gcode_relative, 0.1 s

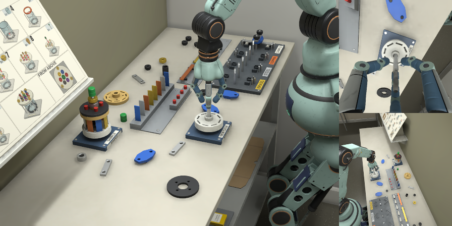R 338 267 119, 0 0 -100, -90 45 0, 30, tips 0 -24 146, 20 11 146, -20 11 146. Base. Camera 232 1721 977, 13 -84 -52, -99 -13 -4

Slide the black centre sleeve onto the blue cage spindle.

G91 G1 X0.0 Y-0.2 Z24.9 A0.0 B0.0 C0.0 S35.5
M100 (index) 1.3 1.0 0.0
M100 (middle) -0.6 1.0 0.0
